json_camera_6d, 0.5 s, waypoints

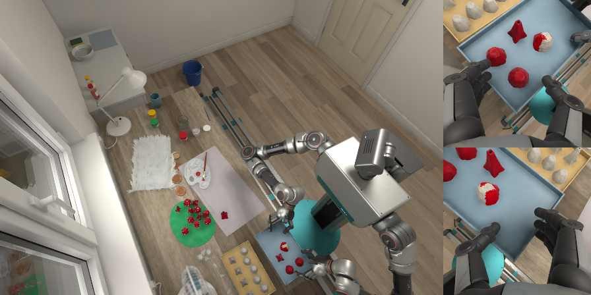R 302 436 1429, -27 88 39, -95 -32 5, 60, tips 0 -40 145, 23 38 147, 0 38 147, -23 41 147. L 403 577 1335, -57 23 79, 29 -84 45, 90, tips 0 54 145, 23 -52 147, 0 -53 147, -23 -56 146. Base. Camera 1523, 0 -52 -86
{"right": {"position": [0.302, 0.436, 1.429], "rotation": [-0.167, 0.357, -0.919, -0.947, -0.317, 0.049], "gripper": 0.060, "thumb": [0.000, -0.040, 0.145], "index": [0.023, 0.038, 0.147], "middle": [0.000, 0.038, 0.147], "ring": [-0.023, 0.041, 0.147]}, "left": {"position": [0.403, 0.577, 1.335], "rotation": [-0.769, -0.486, -0.415, 0.289, -0.844, 0.452], "gripper": 0.090, "thumb": [0.000, 0.054, 0.145], "index": [0.023, -0.052, 0.147], "middle": [0.000, -0.053, 0.147], "ring": [-0.023, -0.056, 0.146]}, "base": [0.000, 0.000, 0.000]}

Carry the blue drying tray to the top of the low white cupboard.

{"right": {"position": [0.303, 0.401, 1.366], "rotation": [-0.161, 0.353, -0.922, -0.950, -0.310, 0.048], "gripper": 0.060, "thumb": [0.000, -0.039, 0.145], "index": [0.023, 0.038, 0.147], "middle": [0.000, 0.038, 0.147], "ring": [-0.023, 0.025, 0.145]}, "left": {"position": [0.402, 0.538, 1.275], "rotation": [-0.764, -0.493, -0.416, 0.301, -0.843, 0.447], "gripper": 0.090, "thumb": [0.000, 0.055, 0.145], "index": [0.023, -0.053, 0.147], "middle": [0.000, -0.053, 0.147], "ring": [-0.023, -0.037, 0.147]}, "base": [0.000, 0.000, 0.000]}
